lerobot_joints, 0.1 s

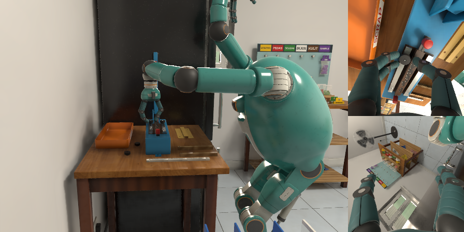R joints 160 -4 41 79 2 115 26, 120 -243 624, -49 -50 -71, 70 26 -66, 126, tips 0 -75 146, 12 74 147, -12 74 147. L joints 111 41 -68 78 -90 96 -91, 569 56 100, 0 1 -100, -89 -46 0, 27, tips 0 23 145, 12 -22 147, -12 -22 146. Torso joints 393. Base. Camera 386 1253 381, 6 -97 -21, -100 -7 1
{"right_j1.pos": 159.9, "right_j2.pos": -4.1, "right_j3.pos": 41.5, "right_j4.pos": 79.0, "right_j5.pos": 2.3, "right_j6.pos": 115.0, "right_j7.pos": 25.6, "right_grip.pos": 100, "right_thumb_x.pos": 0.0, "right_thumb_y.pos": -74.9, "right_thumb_z.pos": 145.6, "right_index_x.pos": 11.5, "right_index_y.pos": 73.6, "right_index_z.pos": 146.7, "right_middle_x.pos": -11.5, "right_middle_y.pos": 73.6, "right_middle_z.pos": 146.7, "left_j1.pos": 110.8, "left_j2.pos": 41.1, "left_j3.pos": -68.2, "left_j4.pos": 78.2, "left_j5.pos": -89.9, "left_j6.pos": 95.9, "left_j7.pos": -91.1, "left_grip.pos": 22, "left_thumb_x.pos": 0.0, "left_thumb_y.pos": 22.6, "left_thumb_z.pos": 144.9, "left_index_x.pos": 11.5, "left_index_y.pos": -21.5, "left_index_z.pos": 146.8, "left_middle_x.pos": -11.5, "left_middle_y.pos": -22.0, "left_middle_z.pos": 146.2, "t1.pos": 392.9, "forward.pos": 0.0, "left.pos": 0.0, "turn_left.pos": 0.0}

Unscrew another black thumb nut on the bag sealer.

{"right_j1.pos": 159.9, "right_j2.pos": -4.1, "right_j3.pos": 41.5, "right_j4.pos": 79.0, "right_j5.pos": 2.3, "right_j6.pos": 115.0, "right_j7.pos": 25.6, "right_grip.pos": 100, "right_thumb_x.pos": 0.0, "right_thumb_y.pos": -74.9, "right_thumb_z.pos": 145.6, "right_index_x.pos": 11.5, "right_index_y.pos": 73.6, "right_index_z.pos": 146.7, "right_middle_x.pos": -11.5, "right_middle_y.pos": 73.6, "right_middle_z.pos": 146.8, "left_j1.pos": 110.6, "left_j2.pos": 41.4, "left_j3.pos": -68.0, "left_j4.pos": 78.7, "left_j5.pos": -89.9, "left_j6.pos": 95.8, "left_j7.pos": -121.5, "left_grip.pos": 22, "left_thumb_x.pos": 0.0, "left_thumb_y.pos": 22.7, "left_thumb_z.pos": 144.9, "left_index_x.pos": 11.5, "left_index_y.pos": -21.4, "left_index_z.pos": 146.9, "left_middle_x.pos": -11.5, "left_middle_y.pos": -21.6, "left_middle_z.pos": 146.1, "t1.pos": 392.9, "forward.pos": 0.0, "left.pos": 0.0, "turn_left.pos": 0.0}
